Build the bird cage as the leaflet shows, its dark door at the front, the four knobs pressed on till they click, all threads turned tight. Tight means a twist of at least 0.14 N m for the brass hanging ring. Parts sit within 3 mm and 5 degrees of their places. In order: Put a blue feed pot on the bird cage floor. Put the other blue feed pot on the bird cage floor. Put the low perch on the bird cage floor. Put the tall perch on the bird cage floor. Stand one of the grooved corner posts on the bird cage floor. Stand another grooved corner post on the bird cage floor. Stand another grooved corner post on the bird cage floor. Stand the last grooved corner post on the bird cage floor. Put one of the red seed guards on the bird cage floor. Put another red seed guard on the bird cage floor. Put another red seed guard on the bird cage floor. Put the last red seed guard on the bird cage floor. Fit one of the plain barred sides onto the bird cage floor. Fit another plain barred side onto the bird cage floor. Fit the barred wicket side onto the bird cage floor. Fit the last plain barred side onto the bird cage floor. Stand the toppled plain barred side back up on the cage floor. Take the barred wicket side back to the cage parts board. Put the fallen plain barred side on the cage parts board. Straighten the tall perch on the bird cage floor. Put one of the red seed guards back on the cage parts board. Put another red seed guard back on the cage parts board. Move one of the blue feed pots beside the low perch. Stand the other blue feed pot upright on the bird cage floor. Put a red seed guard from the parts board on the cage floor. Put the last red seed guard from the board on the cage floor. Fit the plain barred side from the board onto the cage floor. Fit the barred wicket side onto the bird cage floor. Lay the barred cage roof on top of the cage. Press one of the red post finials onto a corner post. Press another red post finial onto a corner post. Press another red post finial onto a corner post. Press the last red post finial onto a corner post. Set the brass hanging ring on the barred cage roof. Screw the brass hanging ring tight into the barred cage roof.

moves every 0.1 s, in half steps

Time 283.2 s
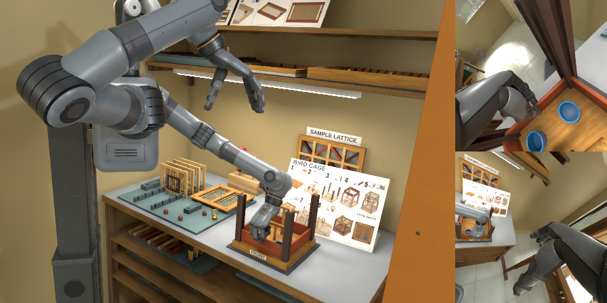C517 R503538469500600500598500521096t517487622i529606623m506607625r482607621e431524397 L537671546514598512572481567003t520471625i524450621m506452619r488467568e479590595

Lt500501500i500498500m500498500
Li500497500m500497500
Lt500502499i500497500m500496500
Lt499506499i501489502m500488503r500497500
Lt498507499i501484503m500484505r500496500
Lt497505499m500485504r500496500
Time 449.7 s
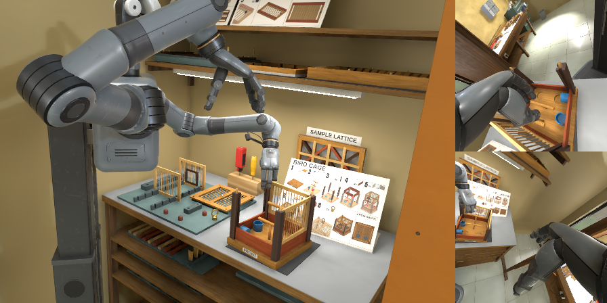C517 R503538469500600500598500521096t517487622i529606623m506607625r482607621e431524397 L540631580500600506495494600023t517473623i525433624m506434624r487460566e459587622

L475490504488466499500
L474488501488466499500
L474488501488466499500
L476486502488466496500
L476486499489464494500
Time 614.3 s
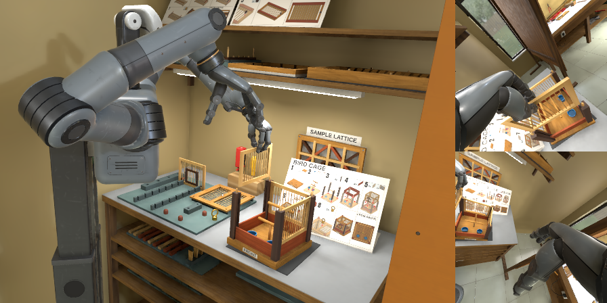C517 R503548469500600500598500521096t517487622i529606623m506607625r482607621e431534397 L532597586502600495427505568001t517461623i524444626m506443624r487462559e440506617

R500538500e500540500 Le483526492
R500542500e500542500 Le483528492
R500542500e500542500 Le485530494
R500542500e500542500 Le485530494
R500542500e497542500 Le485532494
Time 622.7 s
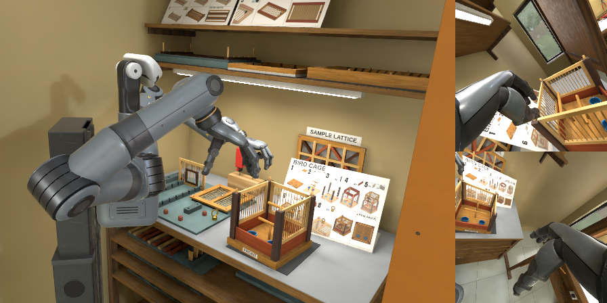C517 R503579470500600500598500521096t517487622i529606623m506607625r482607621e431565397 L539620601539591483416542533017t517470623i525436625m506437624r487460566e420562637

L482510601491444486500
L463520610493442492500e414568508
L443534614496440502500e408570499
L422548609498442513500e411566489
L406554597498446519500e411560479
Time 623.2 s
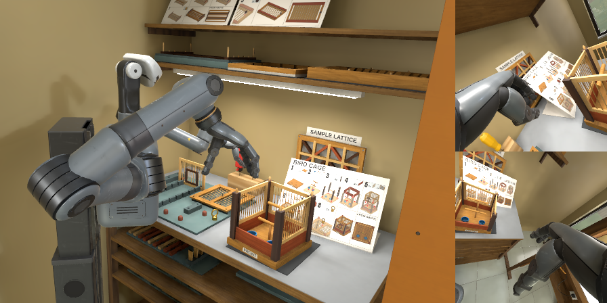C517 R503579470500600500598500521096t517487622i529606623m506607625r482607621e431565397 L524629631542591502411542482017t517470623i525436625m506437624r487460566e397580638

L394558583498450526500e417554471
L387558565496456529500e423546466
L387556545495464531500e430536460
L393550530495470531500e440532460
L404542518494478528500e455524464
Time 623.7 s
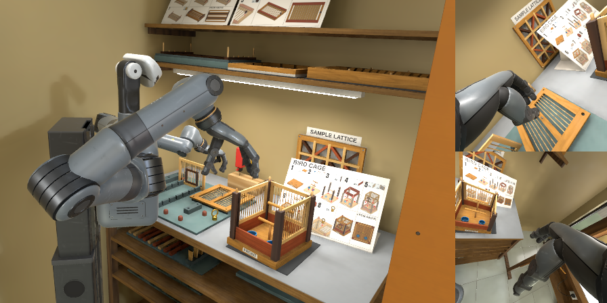C517 R503579470500600500598500521096t517487622i529606623m506607625r482607621e431565397 L493644645515598508416517449017t517470623i525436625m506437624r487460566e376593628

L420534508494484525500e465516469
L439524502494488521500e477512478
L461514499498492513500e484506485
L483506500498496506500e496502495
hold
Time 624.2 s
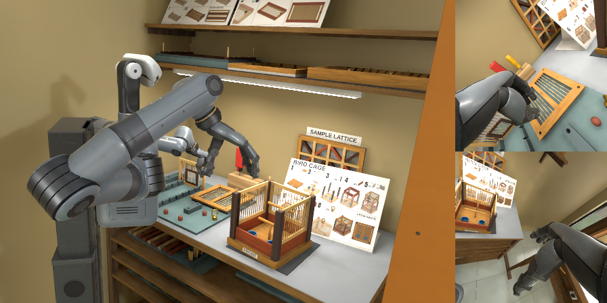C517 R503579469500600500598500521096t517487622i529606623m506607625r482607621e431565397 L480649646502600505419505441017t517470623i525436625m506437624r487460566e369596622

hold
hold
hold
R500498500 L500498500
R500490500e500492500 L500490500e500490500
R500478500e500478500 L501478498e500476500
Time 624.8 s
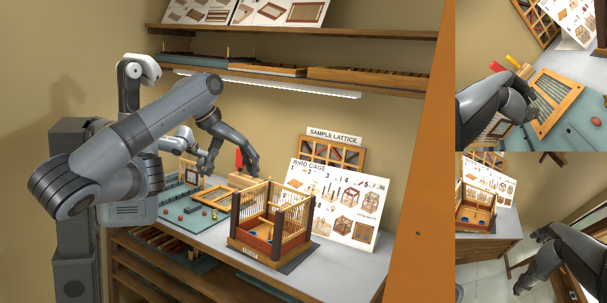C517 R503578470500600500598500521096t517487622i529606623m506607625r482607621e431564397 L480648646502600505419504441017t517470623i525436625m506437624r487460566e369595622

R500466500e500466500 L501466498e500464500
R500456500e503460500 L500456500e500462500
R498454499e506462499 L499454502e498464499
R500458500e504462498 L500458500e500464500
R500462500e500462500 L498462499e500462500
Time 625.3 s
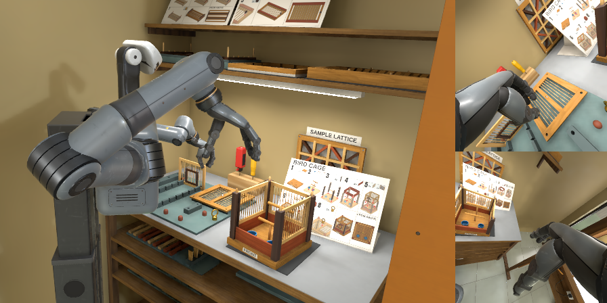C517 R503567470500600500598500521096t517487622i529606623m506607625r482607621e432554397 L480637646502600505419505441017t517470623i525436625m506437624r487460566e369585622

R500464500e498464499 L500464500e500462500
R500462500e500462500 L500462500e500462500
R500464500e500462500 L500462500e500462500
R500462500e500462500 L500462500e500462500
R500464500e498464499 L500464500e500462500
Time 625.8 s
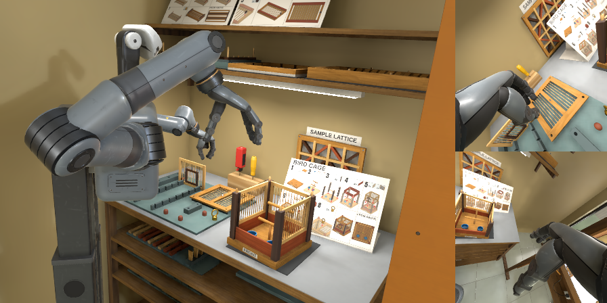C517 R503557470500600500598500521096t517487622i529606623m506607625r482607621e432544397 L480626646502600505419505441017t517470623i525436625m506437624r487460566e369574622

R500462500e498462499 L500464500e500462500
R500458500e500460500 L500458500e500460500
R500464500e498462499 L500462500e500462500
R500462500e498462499 L500462500e500460500
R500460500e500460500 L500460500e500460500
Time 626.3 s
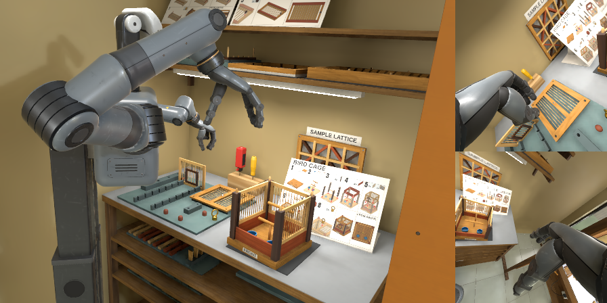C517 R503546470500600500598500521096t517487622i529606623m506607625r482607621e432533397 L480615646502600505419505441017t517470623i525436625m506437624r487460566e369563622

R500460500e500460500 L500460500e500460500
R500466500e497462500 L500466500e500462500
R500476500e490466500 L500476500e502464501
R500486500e492480501 L500488500
Re497494500
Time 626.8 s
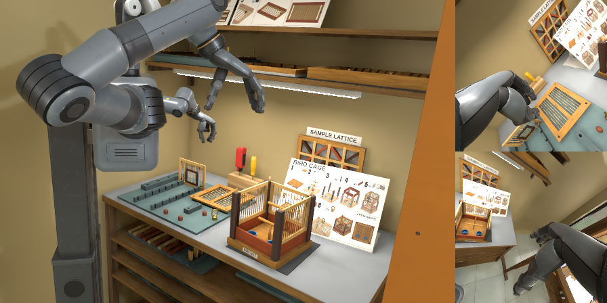C517 R503538470500600500598500521096t517487622i529606623m506607625r482607621e431524397 L480608646502600505419504441017t517470623i525436625m506437624r487460566e369554622

hold
hold
hold
L498510519500498500500e501518498
L496522539500494500500e505540496
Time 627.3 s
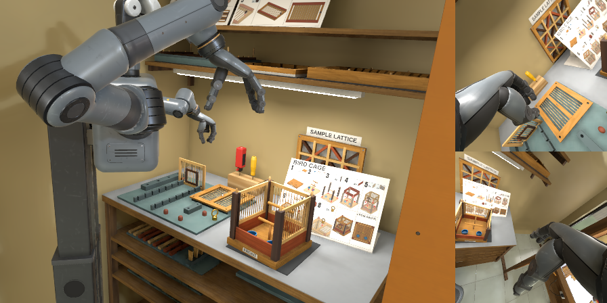C517 R503538469500600500598500521096t517487622i529606623m506607625r482607621e431524397 L480610649502600505420504440017t517470623i525436625m506437624r487460566e369556622

R500500500 L496534559500490500500e509566492
L494546572500488500500e514580488
L492552578501486498500e516560492
L486552582501484498500
L479550579501482498500
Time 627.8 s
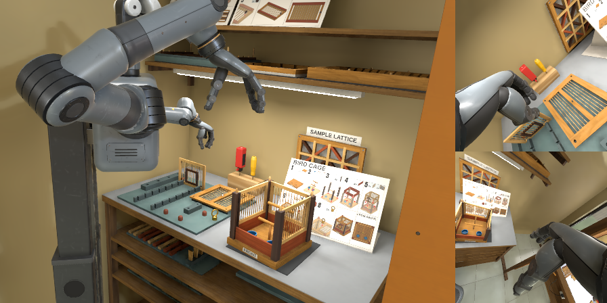C517 R503538470500600500598500521096t517487622i529606623m506607625r482607621e431524397 L477623669501600505428504430017t517470623i525436625m506437624r487460566e373571620

L469548579501482498500
L460546577501484498500
L454542578500488497500
L452536579500492497500e500496503
L453528577501494498500
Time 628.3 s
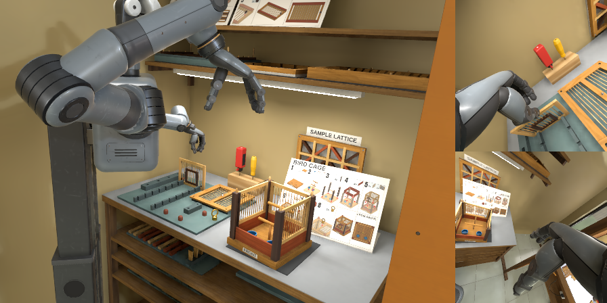C517 R503538469500600500598500521096t517487622i529606623m506607625r482607621e431524397 L466635691503600505437505423017t517470623i525436625m506437624r487460566e374574620

L462534564
L474542545501498498500
L485542524
L494534508
L500518500
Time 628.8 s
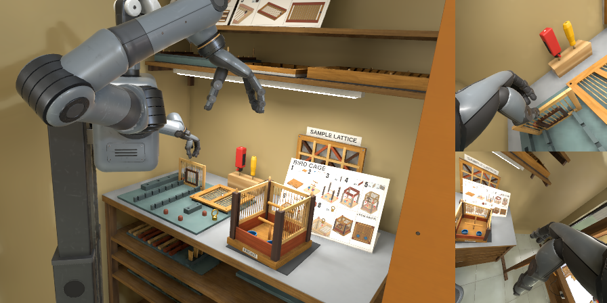C517 R503538470500600500598500521096t517487622i529606623m506607625r482607621e431524397 L461645699503600505438506422017t517470623i525436625m506437624r487460566e377577621

hold
hold
hold
hold
Le500486507
Le498466516
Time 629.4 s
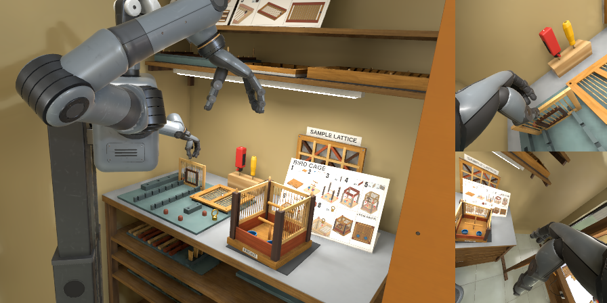C517 R503538469500600500598500521096t517487622i529606623m506607625r482607621e431524397 L461645699503600505438506422017t517470623i525436625m506437624r487460566e377576621

Le499448524
Le504448525
Le504460518
hold
L500500500
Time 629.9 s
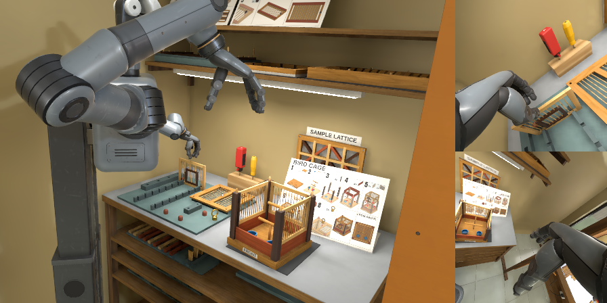C517 R503538469500600500598500521096t517487622i529606623m506607625r482607621e431524397 L461645699503600505438506422017t517470623i525436625m506437624r487460566e377565626

hold
hold
L500518500500498500500
L500538500
L500540500
L500532500
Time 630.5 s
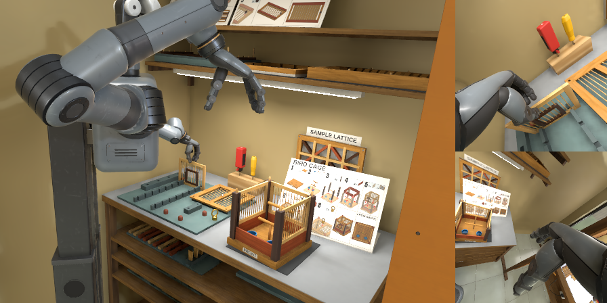C517 R503538469500600500598500521096t517487622i529606623m506607625r482607621e431524397 L461651699503600505438506421017t517470623i525436625m506437624r487460566e379570626

L500518500
hold
L498500499
hold
Lt500499500i500503500m500502500
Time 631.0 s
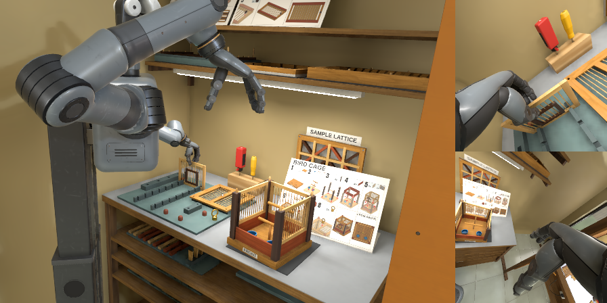C517 R503538469500600500598500521096t517487622i529606623m506607625r482607621e431524397 L461653699503600505438506421017t517470623i525436625m506437624r487460566e379572625

Lt500497500i500505500m500504500
Li500505500m500505500
Lt500497501i499505500m500505500
Lt500497501i499505500m500505500
Lt500497500i499506500m500505500
